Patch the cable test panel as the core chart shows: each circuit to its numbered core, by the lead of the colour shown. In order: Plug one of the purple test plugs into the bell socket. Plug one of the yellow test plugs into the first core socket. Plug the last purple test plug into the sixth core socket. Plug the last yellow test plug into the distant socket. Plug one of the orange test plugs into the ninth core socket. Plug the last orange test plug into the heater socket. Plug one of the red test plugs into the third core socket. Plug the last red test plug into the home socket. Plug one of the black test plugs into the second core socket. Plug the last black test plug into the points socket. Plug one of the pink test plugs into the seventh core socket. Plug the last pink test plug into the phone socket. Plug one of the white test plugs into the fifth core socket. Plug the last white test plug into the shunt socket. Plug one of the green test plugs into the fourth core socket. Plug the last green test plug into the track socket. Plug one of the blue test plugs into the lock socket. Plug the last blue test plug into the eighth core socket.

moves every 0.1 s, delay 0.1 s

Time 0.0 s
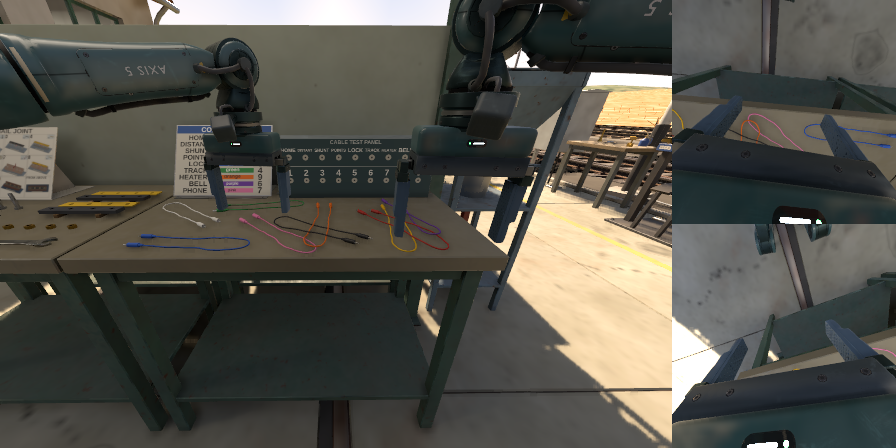C526 R534539317499600500401499511110e593497271 L461543350499600500401499511110e414501293

hold
R500498500 L500498500
R500493500e500493500 L500493500e500493500
R500486500e500485500 L500486500e500485500
R500480500e500479500 L500479500e500479500
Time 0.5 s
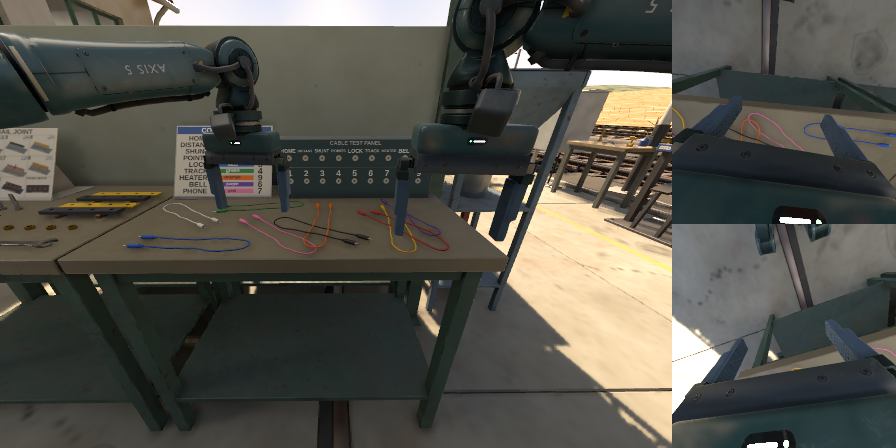C526 R534538317499600500401499511110e593498271 L461543350499600500401499511110e414502293

R500475500e499478500 L500475500e501478500
R500473500e499477500 L500473500e502477500
R500476500e499478500 L500476500e501478500
R500479500e500479500 L500478500e500479500
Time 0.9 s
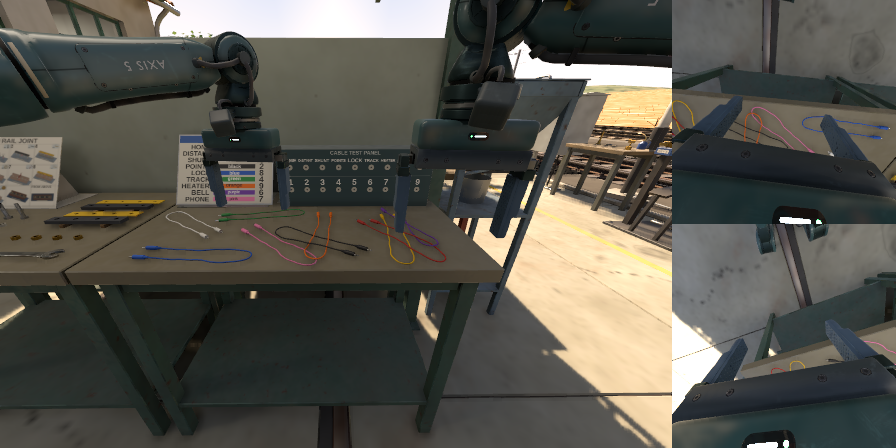C526 R534537317499600500401499511110e593498271 L461541350499600500401499511110e414502293

R500480500e500480500 L500480500e500480500
R500479500e500480500 L500480500e500479500
R500479500e500479500 L500480500e500479500
R500480500e500479500 L500480500e499479500
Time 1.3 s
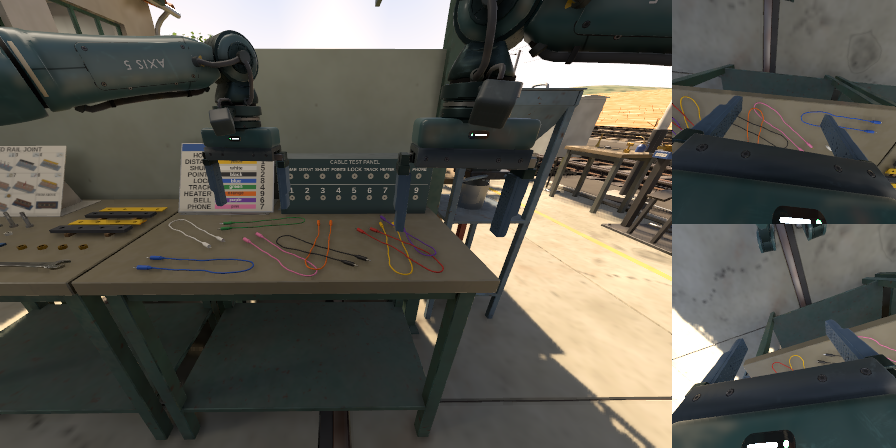C526 R534536317499600500401499511110e593498271 L461541350500600500401499511110e415502293

R500480500e500479500 L500480500e499480500
R500479500e500479500 L500479500e500479500
R500479500e500479500 L500479500e500479500
R500481500e501480500 L500481500e499479500
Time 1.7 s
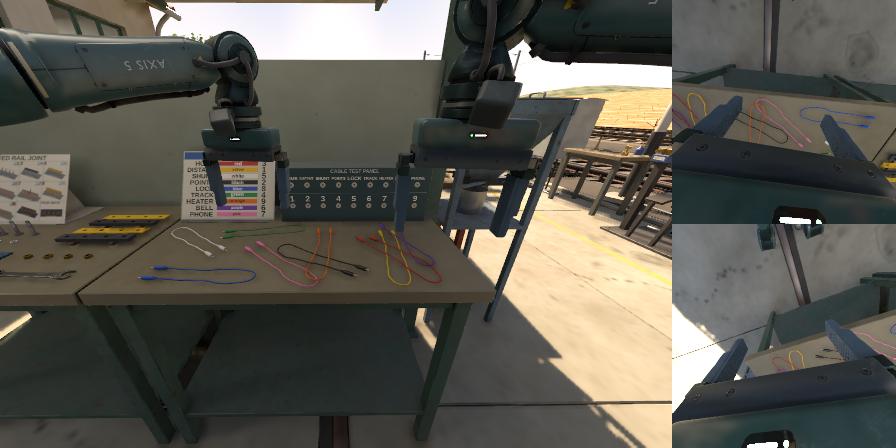C526 R534537317499600500401499511110e593498271 L461541350499600500401499511110e415502293

R500486500e502481501 L500486500e498481500
R500494500e502489501 L500493500e498489500
L500498500
R500500500
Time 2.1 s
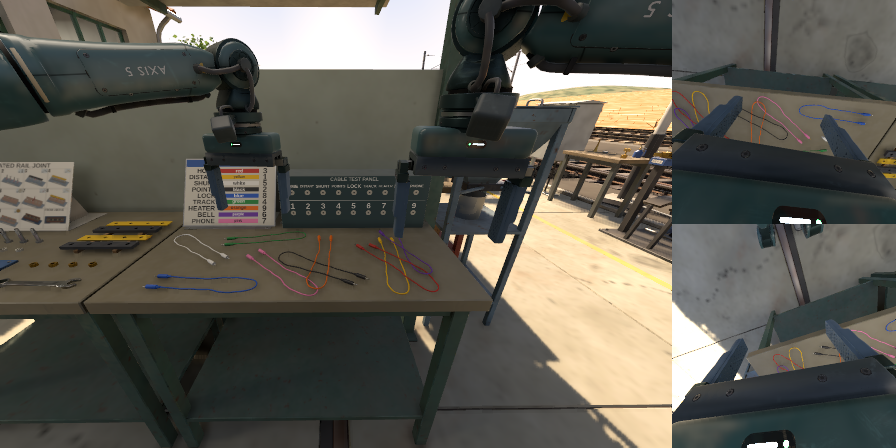C526 R534539317499600500401499511110e593497272 L461544350499600500401499511110e414501293

hold
hold
R503502502498511500460 L500501500498490500460
R507505505496523500460 L500503500496478499460
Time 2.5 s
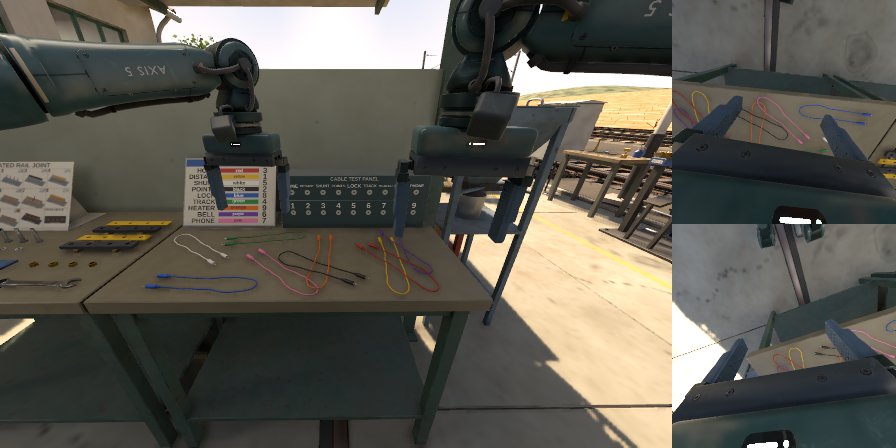C526 R534539317499600500401499512110e593497272 L461543350500600500401500510110e414501293

R512508508494534501460e501500499 L499505500494467499460
R514509510494541503460e504500497 L498506500493460499460
R515509511494544505460e509503496 L498507500493457498460
R516510512494545506460e512505495 L498507501493456496460
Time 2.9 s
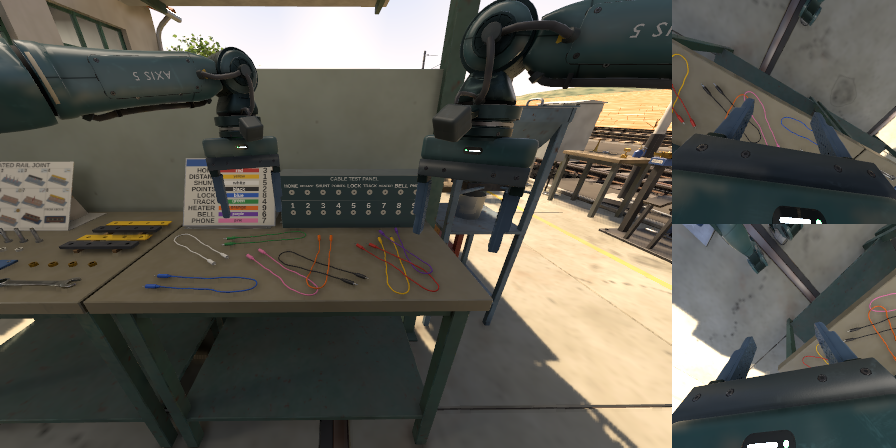C526 R539542320495600493420500560078e594497271 L461546350503600492408500462075e415502294

R517511512494546508460e516506493 L498507502494455495460
R516510512495545509461e519506489 L497506503494456494464
R517509512497545511500e523508485 L497506502495456492500e478509494
R518509512499544513500e526509480 L496506502495457490500e469517494
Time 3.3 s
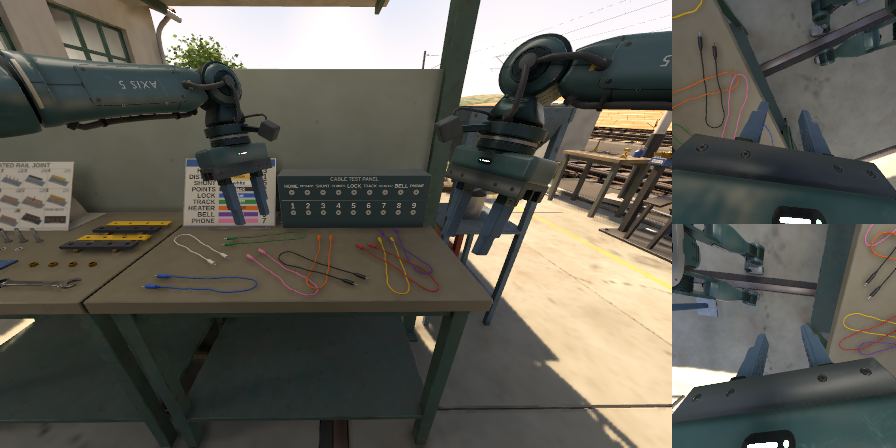C526 R546546326477597494473500596042e600500268 L460549351517598490449500414039e412502293

R518509512501544515500 L495506503497456487500
R518509512503543516500e534519473 L495506503498457486500
R519510511506542517500e537527469 L495506502500457485500e461516477
R520509511509542517500e537531466 L494506502503458484500e460521474
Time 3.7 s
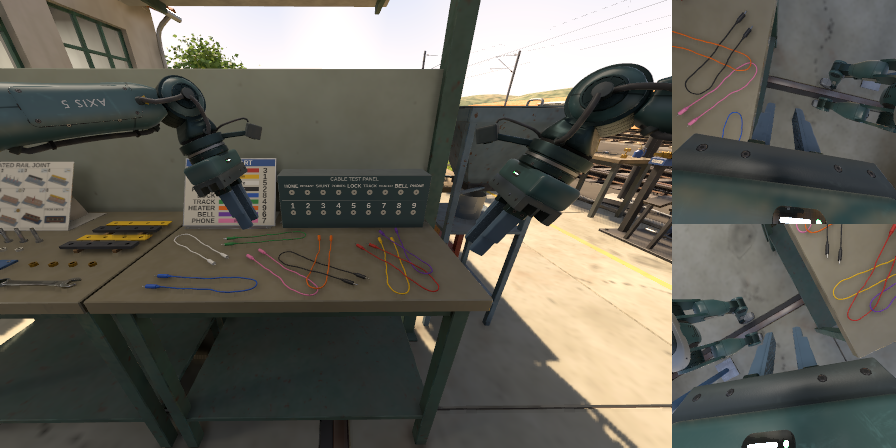C526 R553550331459590516535499594025e612505259 L458551352538592504509500400025e399508288

R520509511512542516500e533533465 L493506502506458483500e460525470
R519508509515541514500e527533468 L493505501508460484500e465525470
R517507508516537512500e519525472 L493505501510463486500e472523474
R515506507515533509500e511515480 L494504501510467489500e481516478
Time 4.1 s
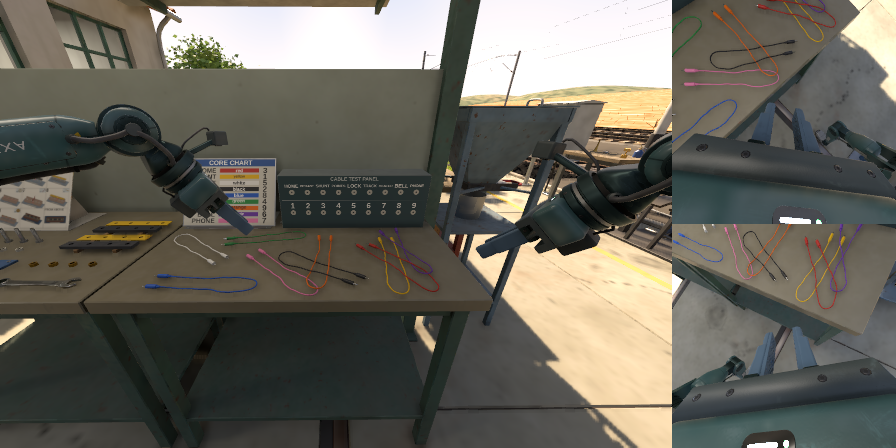C526 R562554335461573556582499558025e626519245 L455554353546580538563501423025e383518276

R514506507514530507500e507513490 L494506500511468491500e487512484
R513505506514527505500e505516499 L494506500512468492500e491514492
R513504505514525503500e503513506 L494506500514468493500e495516501
R511503504512521502500 L494505500515468495500e501511511
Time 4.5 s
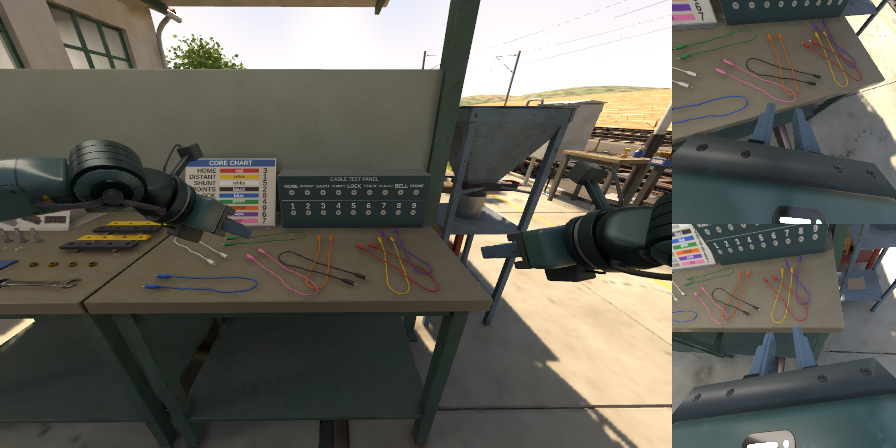C526 R567556337483556581598500520025e630525240 L453556353531565569591501459025e376524270

R508501504509516501500 L494503500514470496500
R504500503505510500500 L496502500512476497500
R502500501502504500500 L497501501509484499500
L498501501505491500500
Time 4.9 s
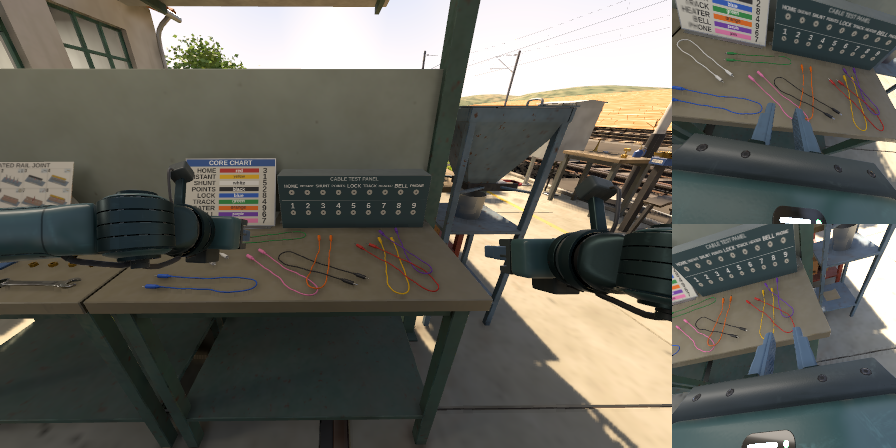C526 R569557338500547588600500501025e629526243 L451557352504549587600500495025e379526275

L499500500
hold
hold
hold
R495506512497502500500
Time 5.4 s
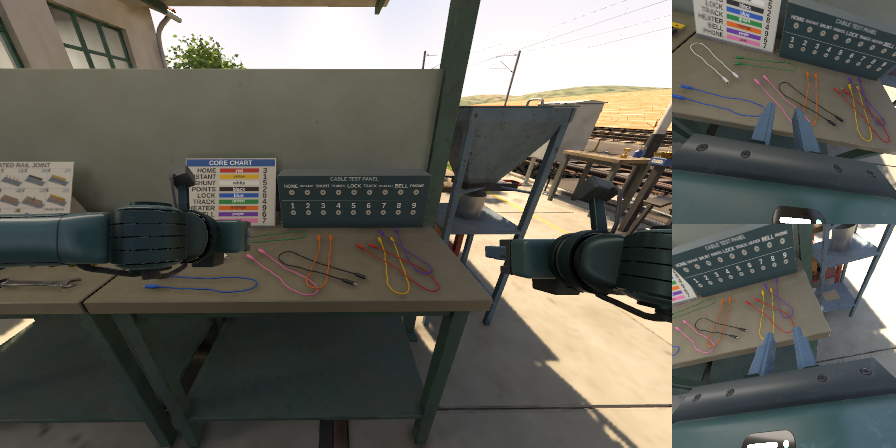C526 R570557338500547588600500501025e629527243 L451557352500547588600500500025e381524278

R489512525494504500500
R482519537490505500500
R479523544488507501500e464479555
R477526547487508501500e458484557
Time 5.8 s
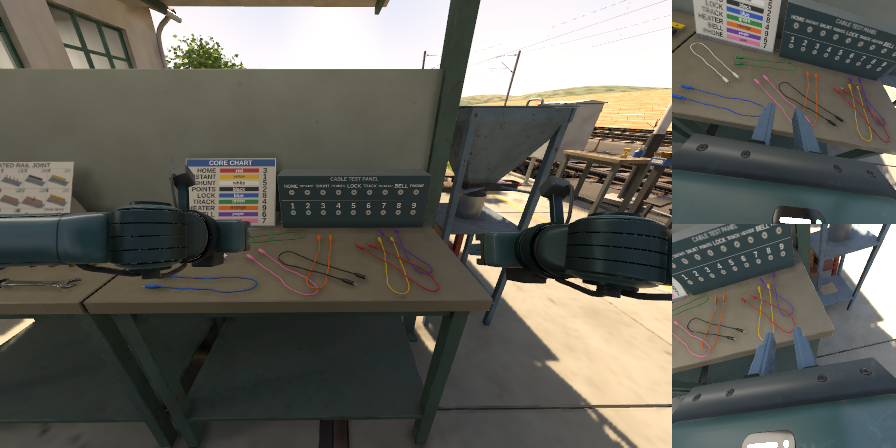C526 R566562347503554584600500496025e623521256 L451557352499547588600500500025e381524278

R477526548487508501500e455492554
R478524545488507502500e456500547
R480522542489506502500e458506540
R484518534491505502500e464509532
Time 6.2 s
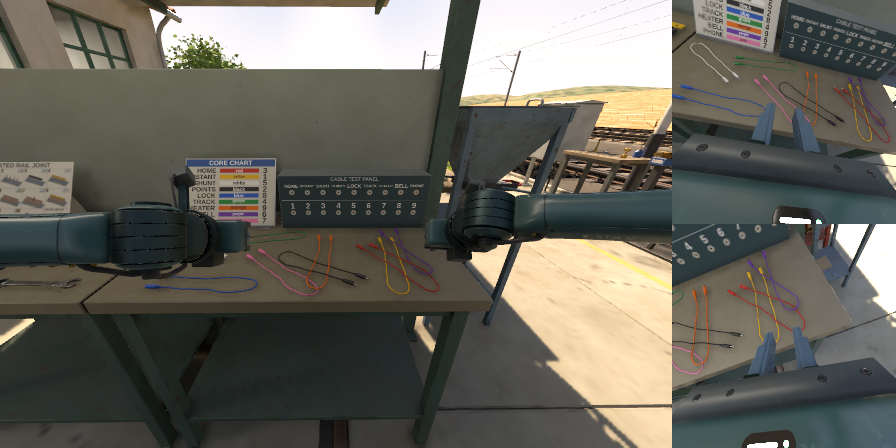C526 R556573367511569572599500485025e604517278 L451557352499547588600500500025e381524278

R488514526493504502500
R494507514496502501500
R498502505 L500500500
hold
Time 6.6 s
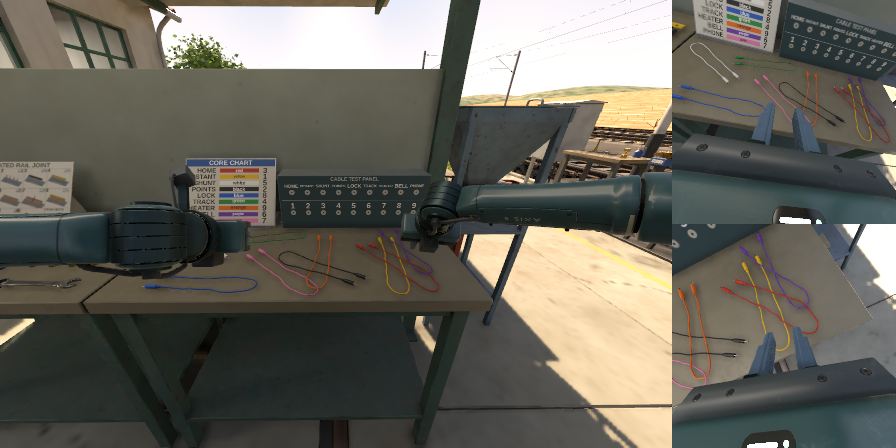C526 R551579378513577563598500479025e593521288 L451557352500547588600500500025e381524278

hold
hold
B505498501
B514495503
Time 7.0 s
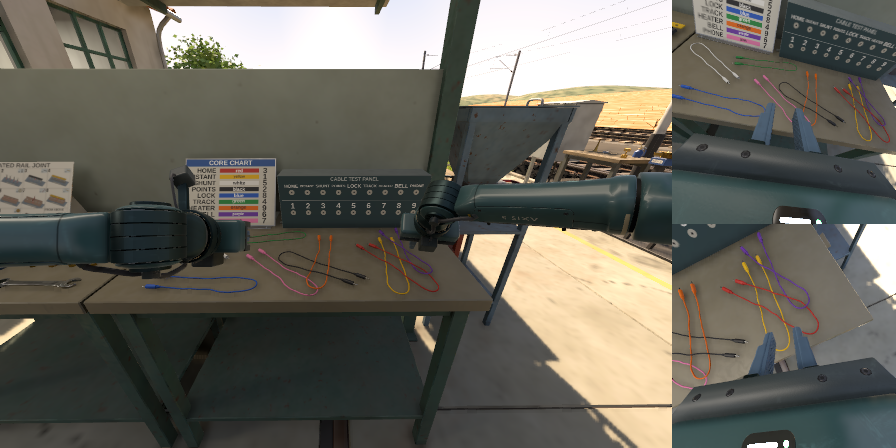C526 R551579378513576563598500479025e592521289 L451557352500547588600500500025e381524278

B525491506
B536488508
B545484510
B551482512
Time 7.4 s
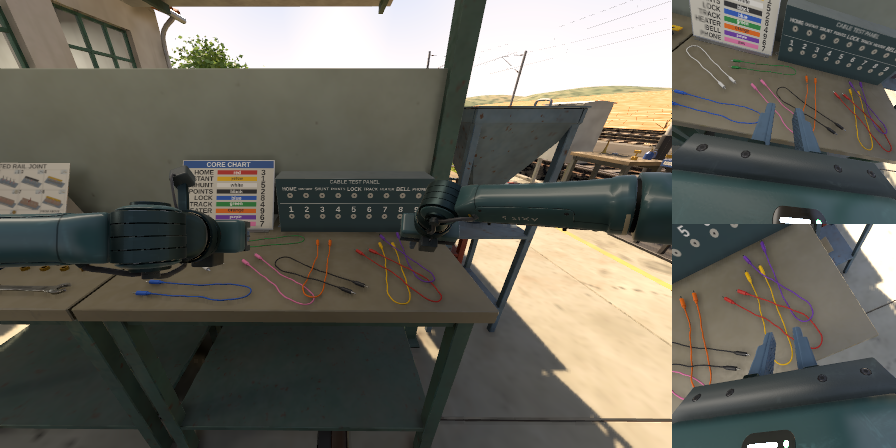C526 R551578378513576563598500479025e592521286 L451557352500547588600500500025e380524276

B557480514
B563479515
B565478515
B566477515
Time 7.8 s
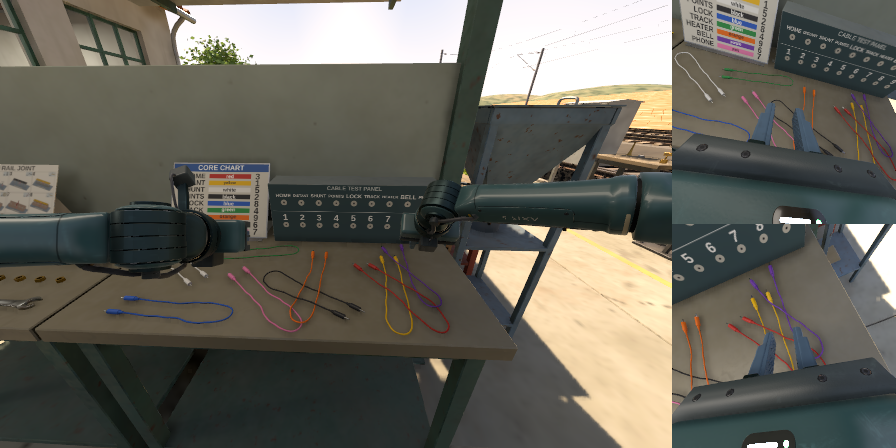C526 R551579378513576563598500479025e591521285 L451557352500547588600500500025e379524275

B565477515
B562479515
B558480514
B552482512
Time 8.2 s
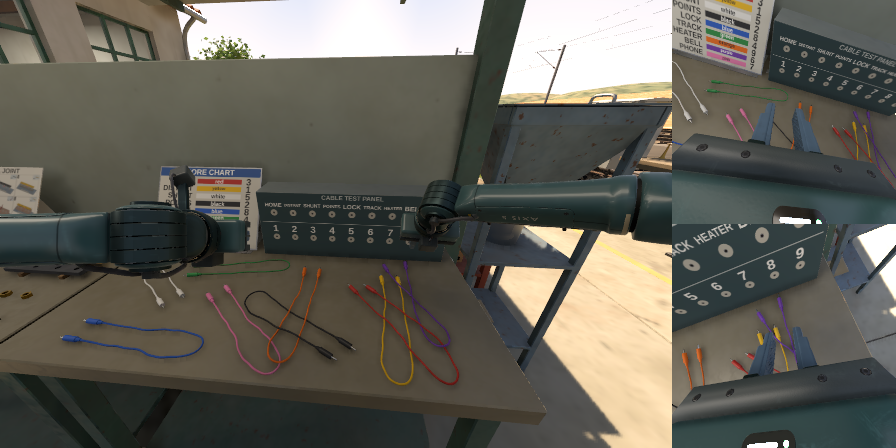C526 R550579378513577563598500479025e591521285 L451557352500547588600500500025e379524275

B545484510
B536487509
B527491507
B517495504
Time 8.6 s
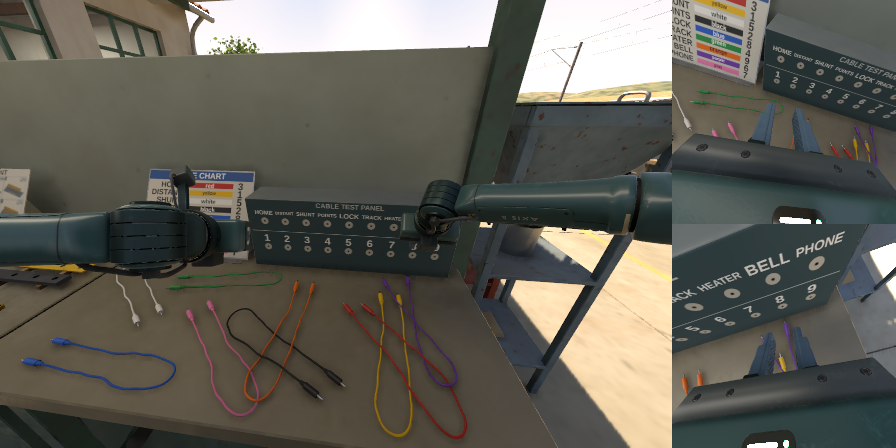C526 R551579378513577563598500479025e592521287 L451558352500547588600500500025e380524277

hold
hold
hold
hold
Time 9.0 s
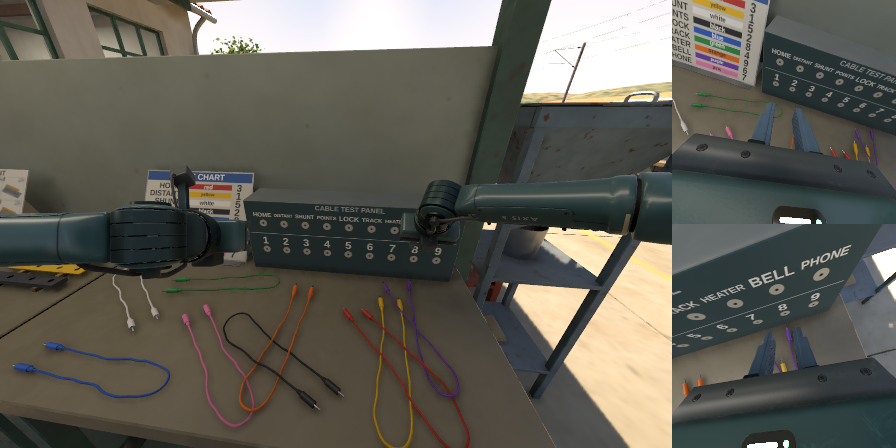C526 R551579378513576563598500479025e593521289 L451557352500547588600500500025e381524278

hold
hold
hold
R499513496
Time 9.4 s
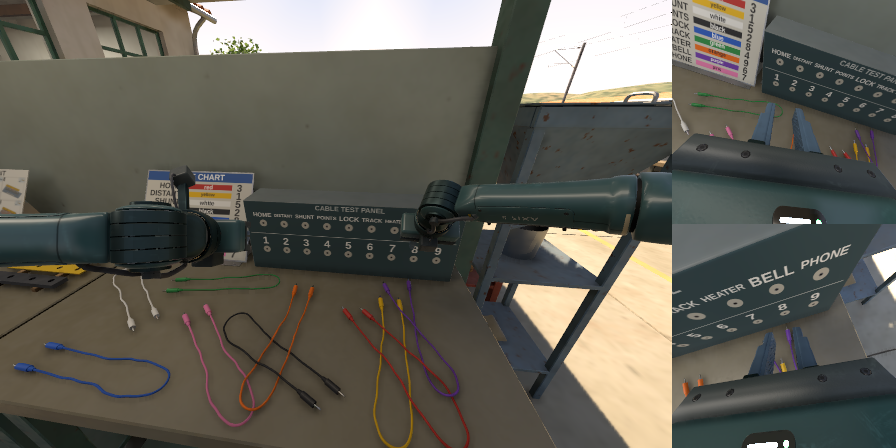C526 R551579378513576563598500479025e593521289 L451557352500547588600500500025e381524278

R499527492500499500500
R498540489500498500500
R498545489500498500500
R499544494
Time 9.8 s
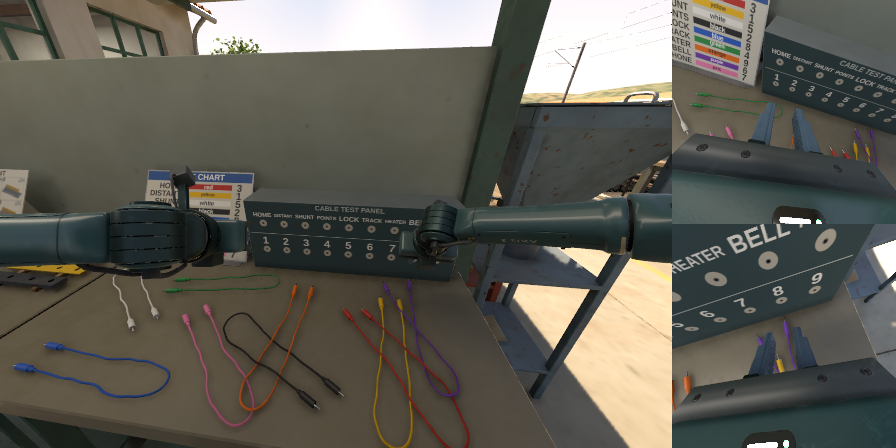C526 R550591375512576563598500481025e594524289 L451557352500547588600500500025e381524278

R500537501500499500500e496516507
R501526504
R501516504
R501507502
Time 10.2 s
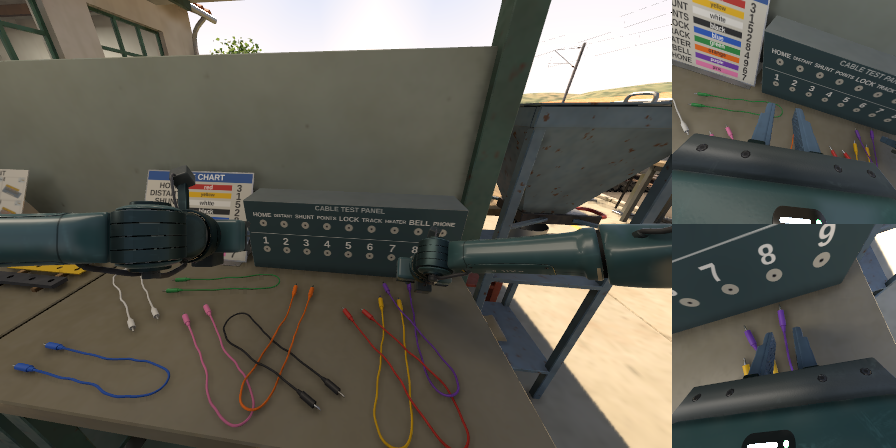C526 R550605375512577563598500482025e593531292 L451557352500547588600500500025e381524278

hold
R500500500
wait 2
R501503506
R501507512
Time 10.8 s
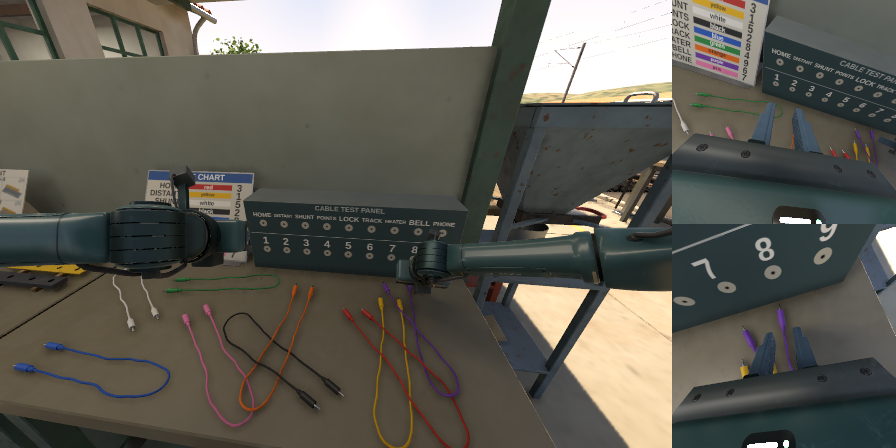C526 R550606375512577563598500482025e593533292 L451557352500547588600500500025e381524278

R501510516
R501510517
R502510516
R501510513
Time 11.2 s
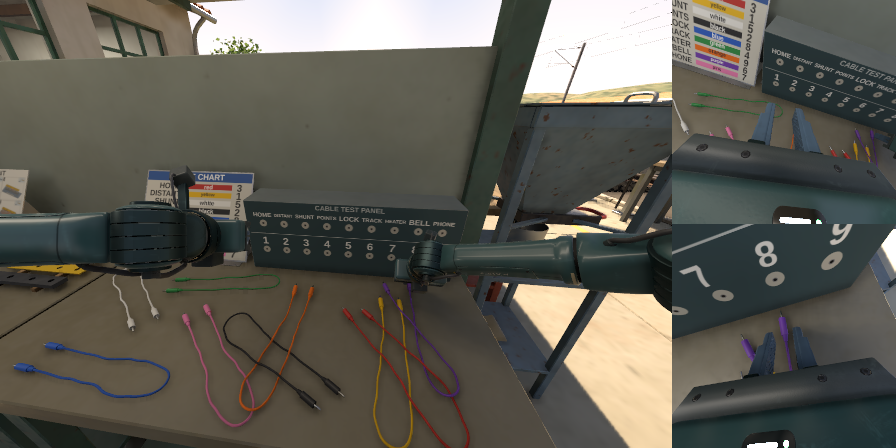C526 R551609381512577563598500482025e590537295 L451557352500547588600500500025e381524278

R500509509
R500508506
hold
R500502501
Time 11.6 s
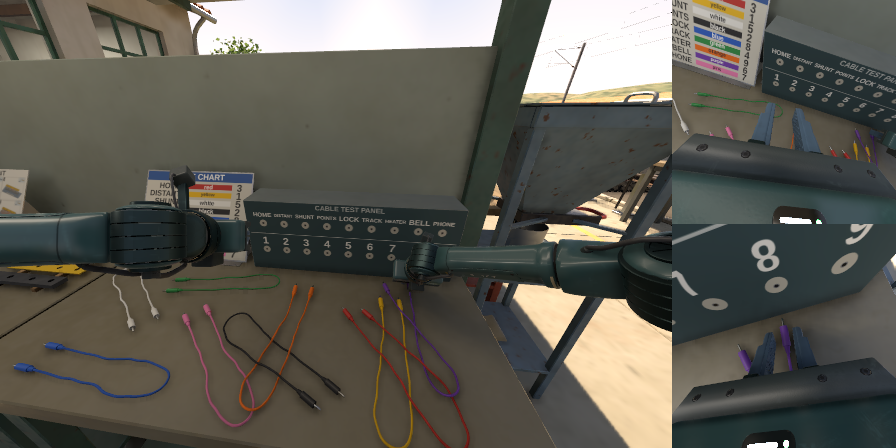C526 R551613386512577563598500482025e587540296 L451557352500547588600500500025e381524278

hold
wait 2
R501502500
R501503500
R500504500
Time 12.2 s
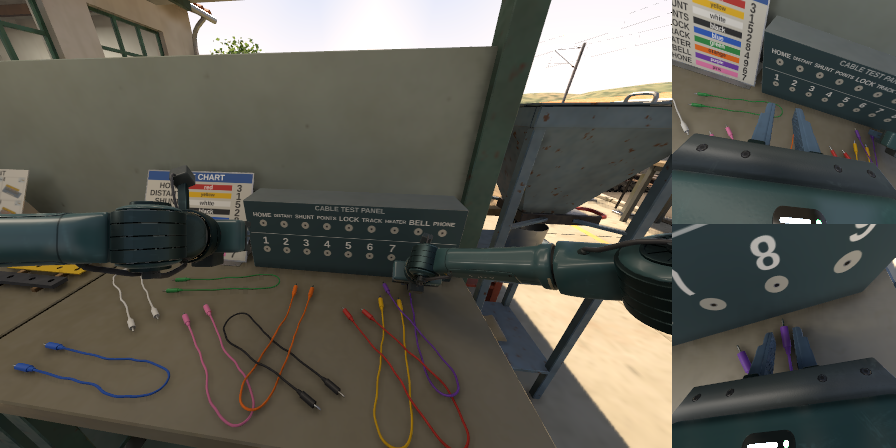C526 R551614386511576563598500482025e587541297 L451557352500547588600500500025e381524278

R500504500
R500504500
R500503500
R500503500
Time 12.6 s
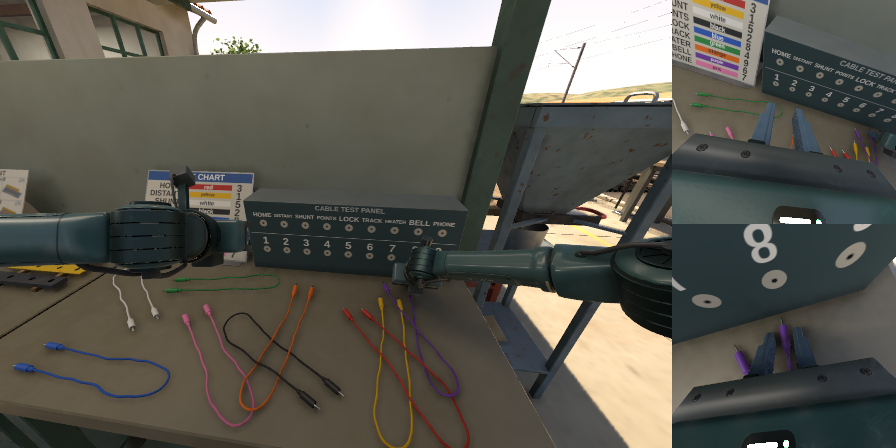C526 R551616386511576563598500482025e587542297 L451557352500547588600500500025e381524278

R500503500
R500504500
R500504500
R500500500
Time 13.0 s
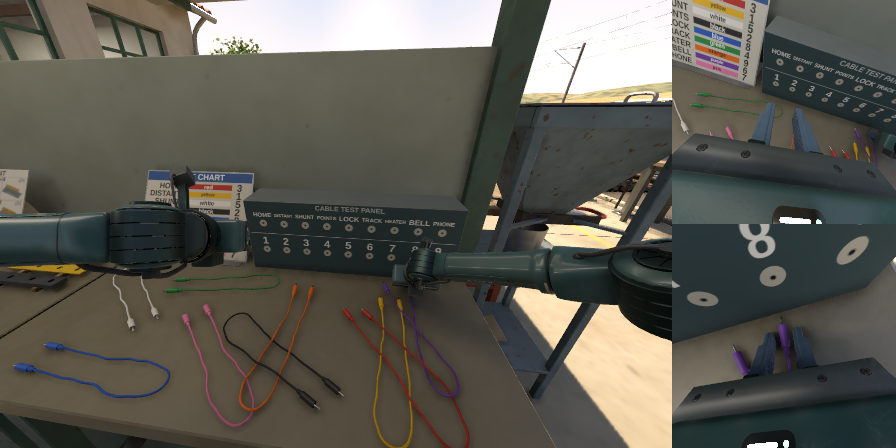C526 R551616386511576564598500482025e586543297 L451557352500547588600500500025e381524278

hold
hold
hold
hold
hold
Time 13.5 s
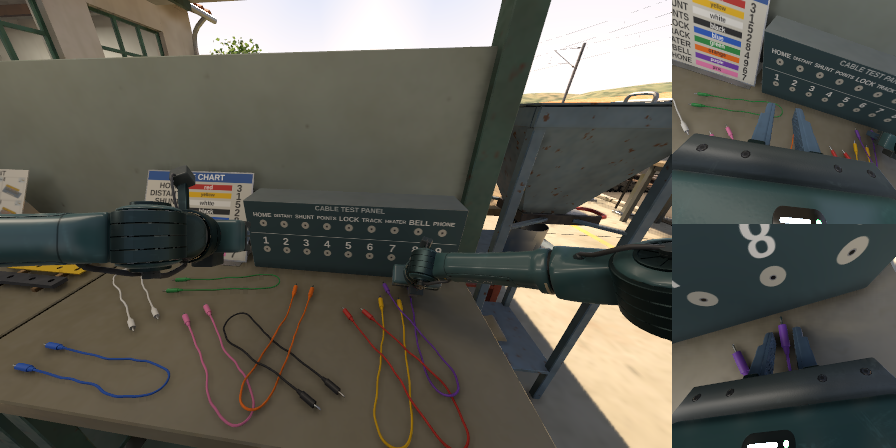C526 R551616386511576564598500482025e586543297 L451557352500547588600500500025e381524278

R500501500
R500502500
hold
hold
R500502500499500499475
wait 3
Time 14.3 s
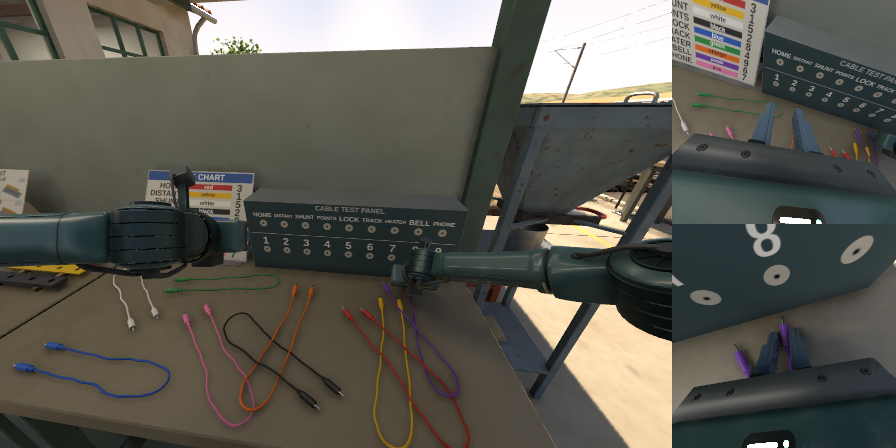C526 R551616386511577563598500482012e586543297 L451557352500547588600500500025e381524278

hold
hold
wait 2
R501490497500500500500
R501477494
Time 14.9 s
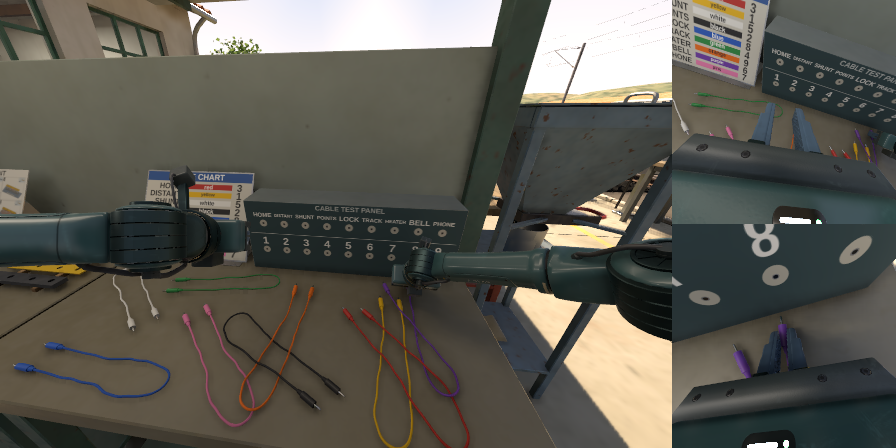C526 R551616386512577563598500482011e586543297 L451557352500547588600500500025e381524278

R499458490
R499446485501498500500
R501439481501497500500e519461481
R502438480501497500500
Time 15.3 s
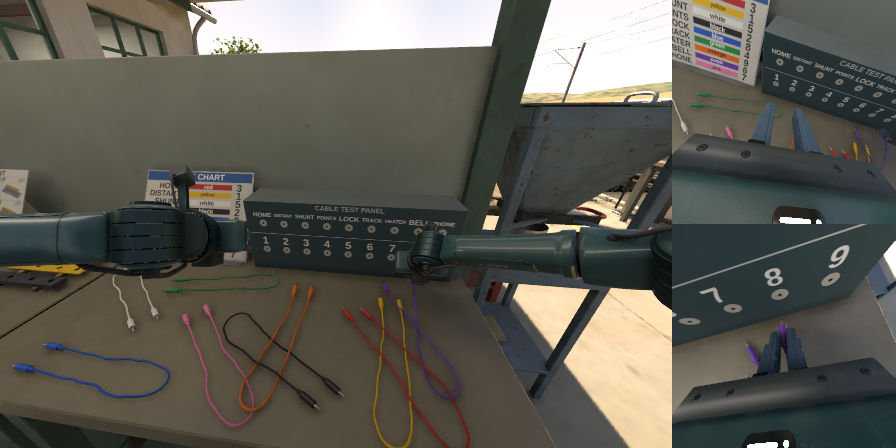C526 R551601382511576564599500483011e592534293 L451557352500547588600500500025e381524278

R501444484501497500500
R501455490501497500500
R503475501
R503495510
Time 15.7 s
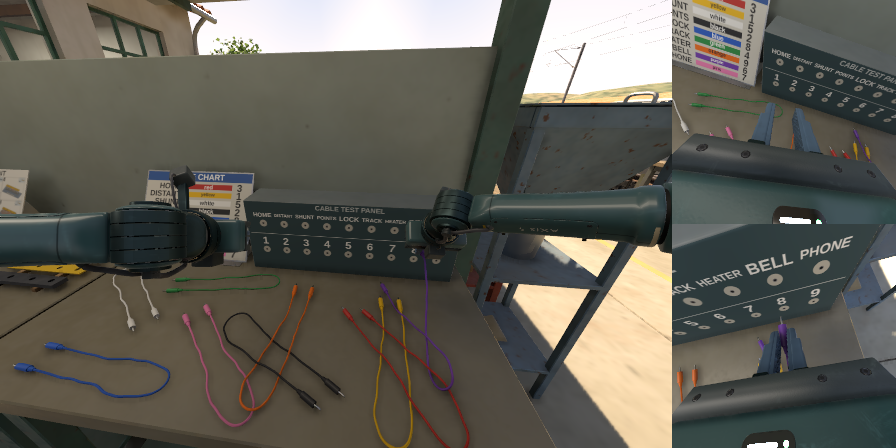C526 R552578375508575566599500488011e598521286 L451557352500547588600500500025e381524278

R501504510
hold
hold
hold
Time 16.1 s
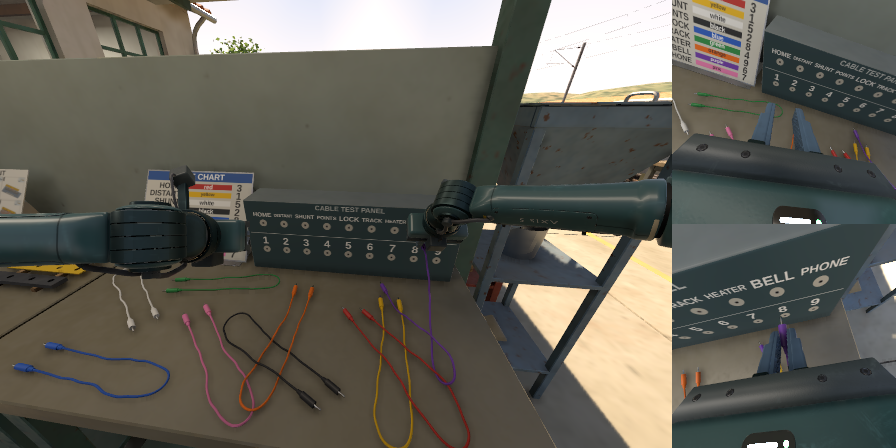C526 R552577378508575566599500488011e597522286 L451557352500547588600500500025e381524278

hold
R502500507
R503499513
R503499516
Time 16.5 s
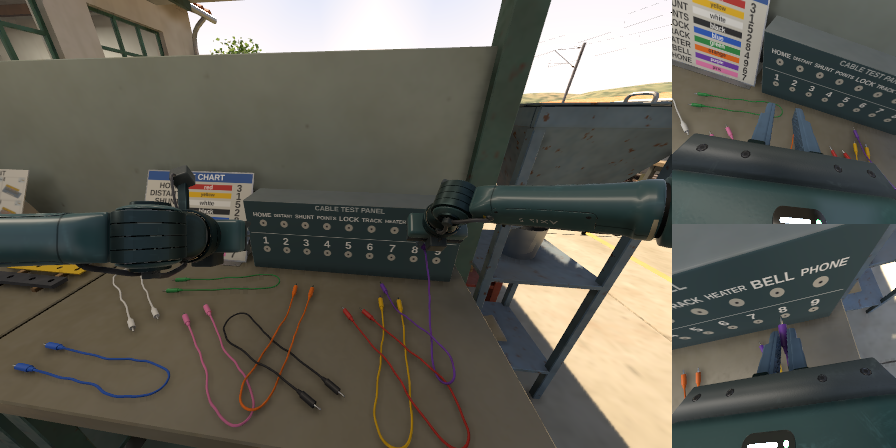C526 R553577379508575566599500488011e597522287 L451557352500547588600500500025e381524278

R503499515
R502499512
R502500509
R501500507
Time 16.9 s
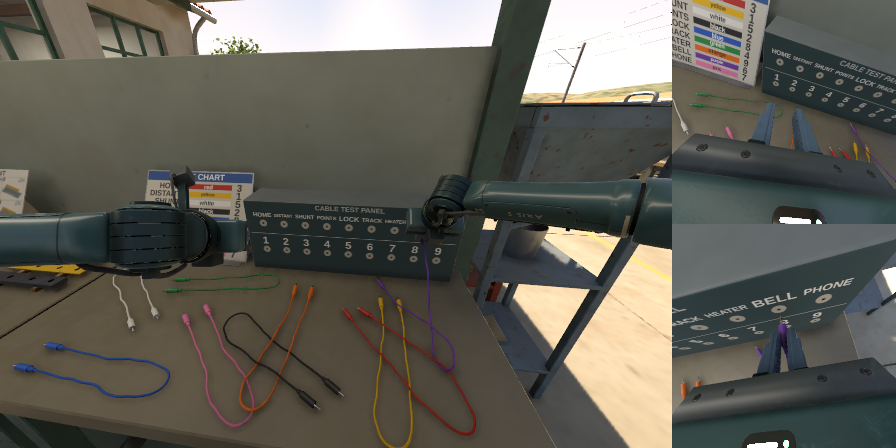C526 R554577385508575566599500488011e594524289 L451557352500547588600500500025e381524278

R500499505
R500499505
R501500505
hold
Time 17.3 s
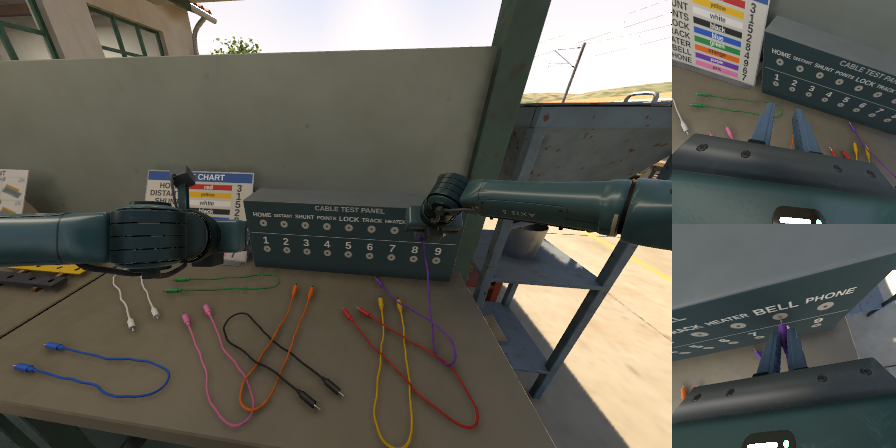C526 R554577387508575566599500488011e593525290 L451557352500547588600500500025e381524278

hold
hold
R501499505
R502499508
